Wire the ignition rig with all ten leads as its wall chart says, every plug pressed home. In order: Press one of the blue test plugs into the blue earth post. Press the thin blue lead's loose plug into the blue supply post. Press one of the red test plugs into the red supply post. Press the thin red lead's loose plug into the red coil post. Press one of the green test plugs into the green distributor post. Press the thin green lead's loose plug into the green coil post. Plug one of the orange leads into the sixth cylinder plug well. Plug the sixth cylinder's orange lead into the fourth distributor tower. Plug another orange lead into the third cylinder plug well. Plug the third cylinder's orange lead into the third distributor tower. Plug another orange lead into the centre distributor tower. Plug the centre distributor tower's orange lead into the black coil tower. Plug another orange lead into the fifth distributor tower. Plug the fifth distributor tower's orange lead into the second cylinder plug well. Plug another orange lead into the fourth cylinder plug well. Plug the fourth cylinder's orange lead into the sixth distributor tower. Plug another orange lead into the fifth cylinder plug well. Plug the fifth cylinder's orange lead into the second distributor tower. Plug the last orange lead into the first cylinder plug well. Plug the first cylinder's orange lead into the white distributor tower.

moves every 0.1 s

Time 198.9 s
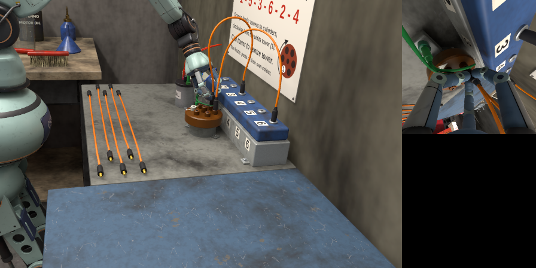C525 R517612557544580459558439446007t500495641i513507644m488507644e433502554

R501510499
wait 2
R501511498
R501513498
hold
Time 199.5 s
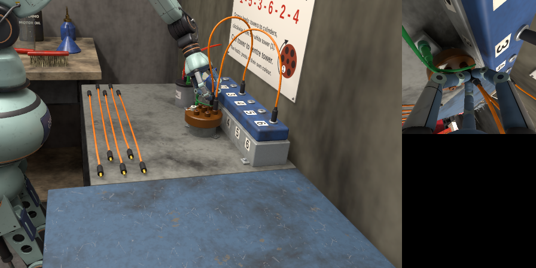C525 R517612557545579459558439446007t500495641i513507644m488507644e433502554

hold
hold
R502514498
R502515498
R502515498
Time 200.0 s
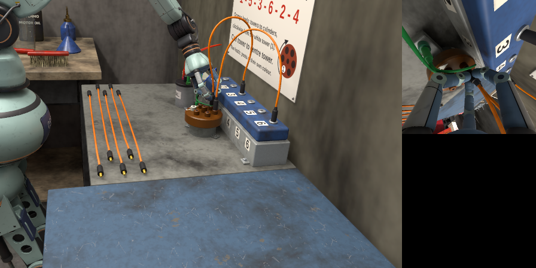C525 R517612557545579458558439446007t500496640i513508644m488508644e433502554

hold
R502515498
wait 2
R502517497
R502518497
hold
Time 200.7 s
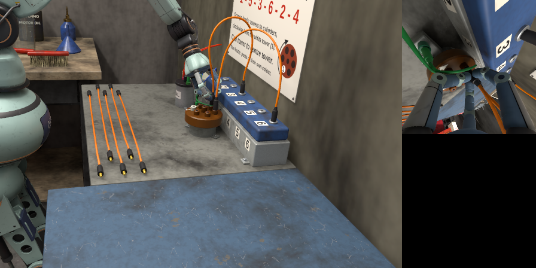C525 R517613557545579458558439446007t500496640i513508644m488509644e433503554

hold
hold
R502510497t500503498i487492494m512492494
R502503497t500499500i499500500m501500500
R502503497t500498500i501501500m499501500
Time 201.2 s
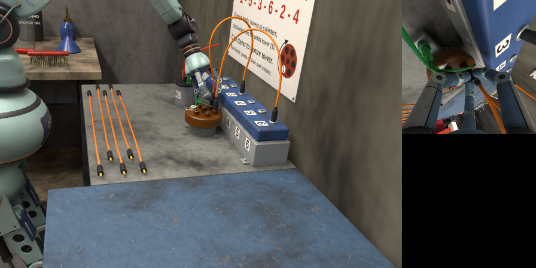C525 R517612557544580459558440446010t500495641i514509645m487509644e432502554

Rt500497500i503502500m497502500
Rt500497500i503502500m497502500
Rt500497500
hold
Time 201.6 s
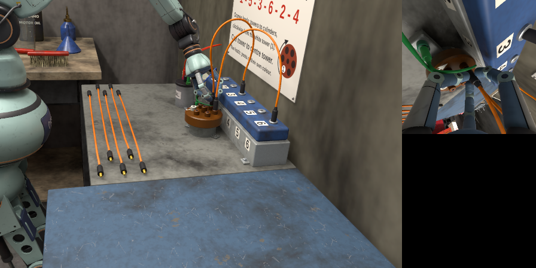C525 R517613556544580459559440446016t500493640i517511644m484511644e433502553

Rt500497501i499499500m501500500
R500501500i498499500
hold
Rt500498501
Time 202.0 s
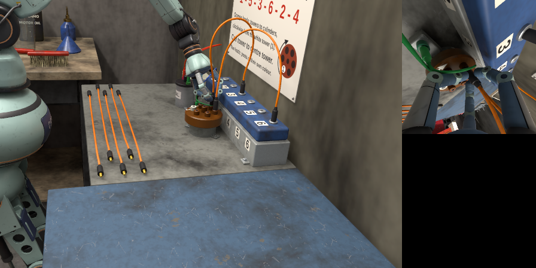C525 R517613556543580459559440446015t500491640i516510644m485511644e433502553

Rt500500501
hold
Rt500501500
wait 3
Rt500488503i505503501m494502501
Rt500482505i507503502m493503502
Rt500483505m493503502
Rt500490503i505502501
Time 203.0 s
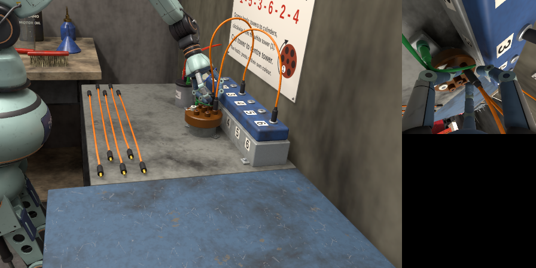C525 R517613556543580459559440446035t500474646i522513646m479513646e433502553

Rt500494502m497501501
hold
Rt500497501
hold
Rt500499500
Rt500501500
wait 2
Rt500501500
Rt500501500
Rt500501500
Rt500501500
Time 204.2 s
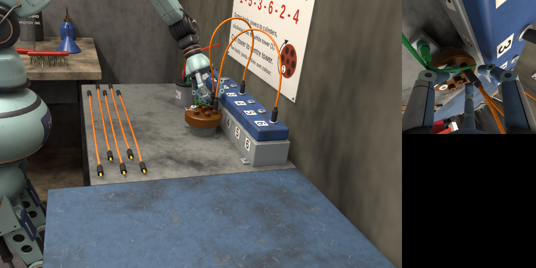C525 R517613556543580459559440446040t500472647i524514646m477514647e433502553

R500501500503500503500
R500500499508500508500
R501496498511501512500
R503490497512500513500
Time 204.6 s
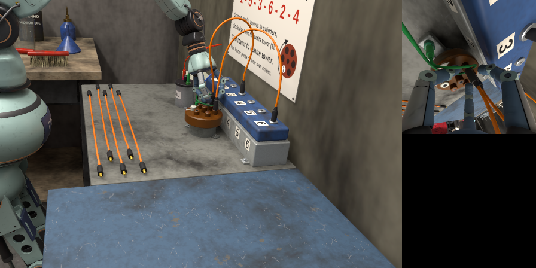C525 R517612556532589469565455439039t500472647i524514646m476514647e434501550

R504487497512500514500
R504485496512500514500
R503489498510500511500
R501495499
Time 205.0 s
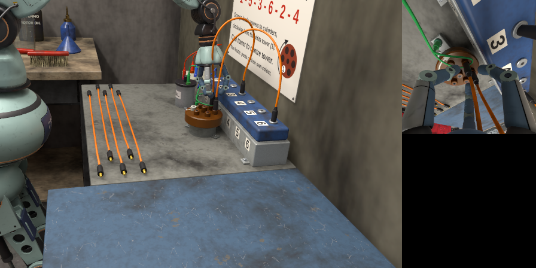C525 R518607555517597484571477433039t500472647i524514646m476514647e436501543

hold
hold
R500500500t500506500i496498500m504497500
hold
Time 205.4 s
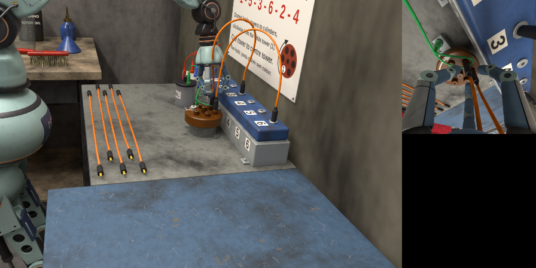C525 R518607555516597484571477433035t500475647i522513646m478513647e436501543

Rt500506500m505497500
Rt500506500i496498500m505497500
Rt500506500i496498501m505497500
Rt500506499i496498500m505497499
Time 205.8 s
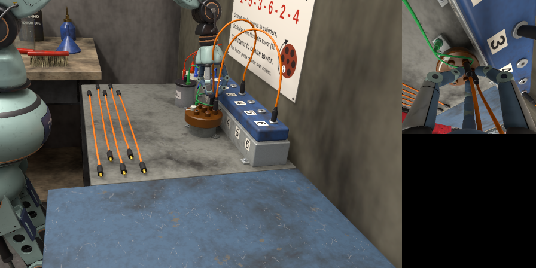C525 R518607555516597484571477433022t500483647i518511647m484509647e436501543

Rt500506500i496497500m505497500
Rt500506500i495497500m505497500
Rt500505500i495497500
Rt500499500i495497500m505497500
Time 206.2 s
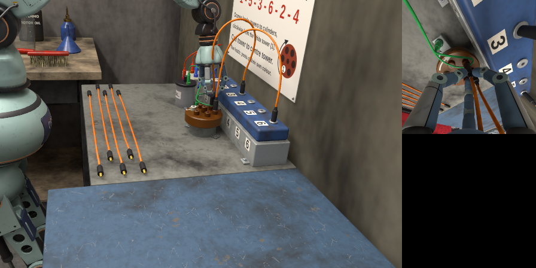C525 R518607555516597484571477433011t500488647i513508647m489507647e436501543

Ri495497500m505497500
Ri497498500m505497500
Rt500505499i496498498m503498498
Rt500509496i491496494m508496494
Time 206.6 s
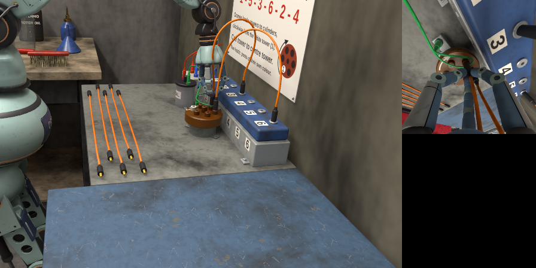C525 R518607555516597484571477433008t500487647i511506647m491504647e436501543

Rt500512495i487493492m512494492
Rt500511494i487493492m513494492
hold
Rt500510495i487493492m513493492
Ri486492492
Rt500510495
hold
Rt500511495m514493492
hold
R500502500
R500505500
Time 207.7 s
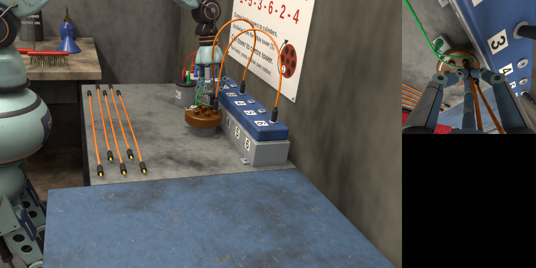C525 R518607555516597484571477433005t500490646i511506647m492504646e436501543

R500508500
R500510500t500507496i489494494m510495494
R500512499t500504498i492495496m507496496
R500514499
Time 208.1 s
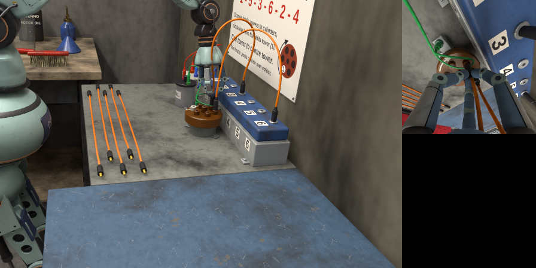C525 R518608555517597484571476433006t500491645i511508647m491506646e436501543

R500514499
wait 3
R500513499
R500514498
hold
hold
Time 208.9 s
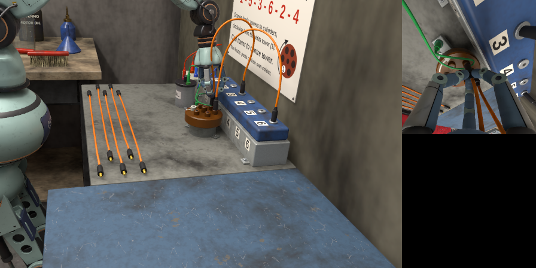C525 R518608555518597484571476433006t500491645i511508646m492506646e436501543

hold
R499515498
R499515497
R499515497500500502500
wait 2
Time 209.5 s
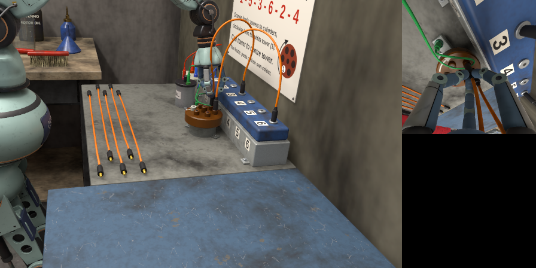C525 R518608555518597484571476434006t500491645i511508646m492507646e436501543

R500515498500500502500
hold
hold
R499516498
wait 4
R499509498t500502499i493494497m505495497
R499503498t500497500i498497498m500498499
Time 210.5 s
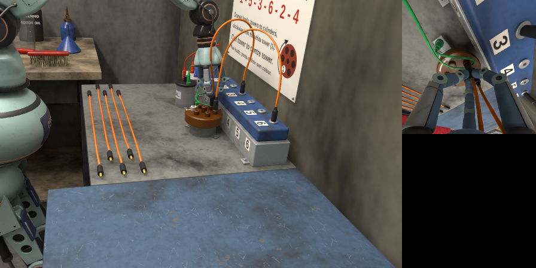C525 R517608555518597484571476434006t500491645i511508646m492506646e435501543

R500503499t500490502i505501500m492503501
Rt500488502i507503501m490505501
Rt500488502i508504501m490506501
Rt500494500i508504501m494503500
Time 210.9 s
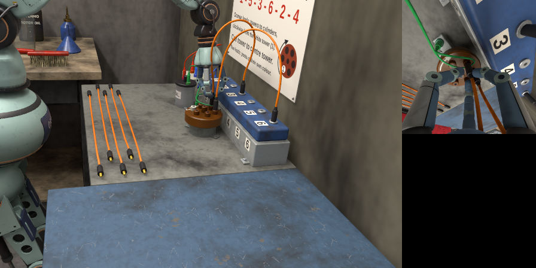C525 R517608555517597484571477434022t500480647i514509645m483510646e436501543

Rt500499500i508503502m498501500
Ri502501501
Rt500501500i499499500
hold
hold
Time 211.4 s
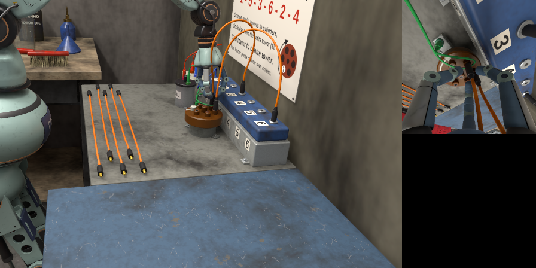C525 R517608555516597484571477434029t500478647i520511647m481511646e436501543

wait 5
R500499500
R501497500
R503496500
R503496501
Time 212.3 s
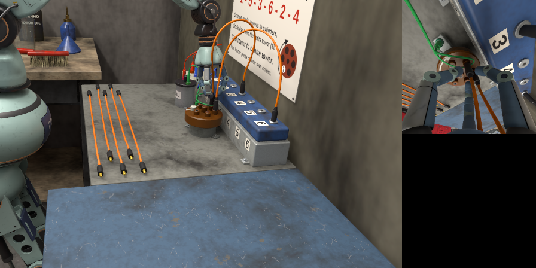C525 R518607555516597484571477434028t500479647i519511647m481511646e436501543

hold
hold
Rt500505500i496498500m504498500
hold
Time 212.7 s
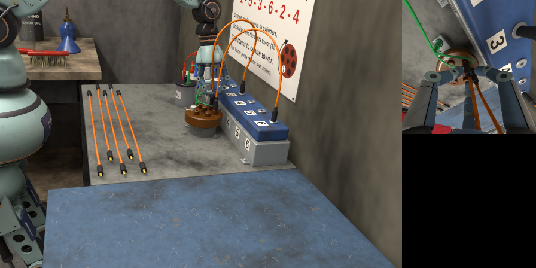C525 R518606555516597484571477434024t500481647i518510647m482510647e436501543

Rt500505500i496498500m504498500
Rt500505500i496498500m504497500
Rt500505500i496498500m504497500
Rt500505500i496498500m504497500
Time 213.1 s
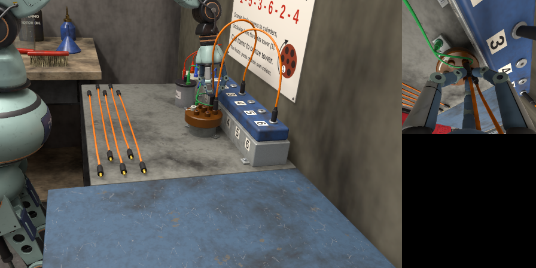C525 R518607555516597484571477434013t500487647i513508647m487507647e436501543

Ri495497500m505498500
Rt500500499m505498500
Ri495497500m501500500
Rt500502499i499499499m502499499
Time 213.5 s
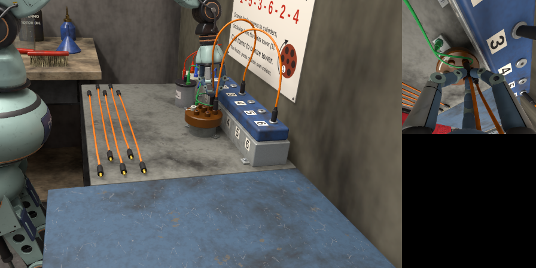C525 R518606555516597484571477433009t500487647i510505647m489506647e436501543

Rt500506498i494497496m507496496
Rt500510496i490495493m511494493
Rm511494494
hold
Ri491495495
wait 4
R501499500
hold
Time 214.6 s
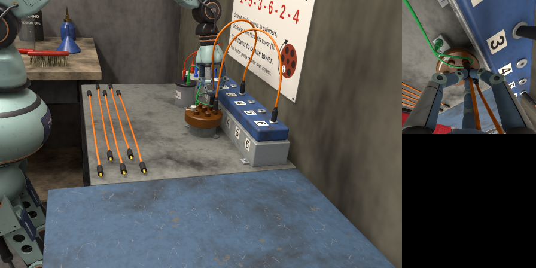C525 R518607555516597484571477433006t500490646i509505646m490506647e436501543

hold
hold
R500502500
R500505500
R500508500t500508496i490495494m511494493
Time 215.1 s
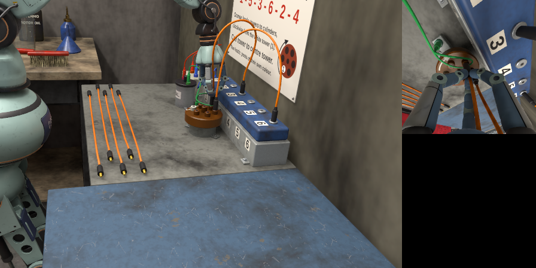C525 R519607555517597484571477433005t500490646i509505646m490506647e436501543

R500510500t500509496i489494494m513493493
R500513500i489493493
R500515500t500505498i493496496m508494496
Rt500503499i494496497m507495497
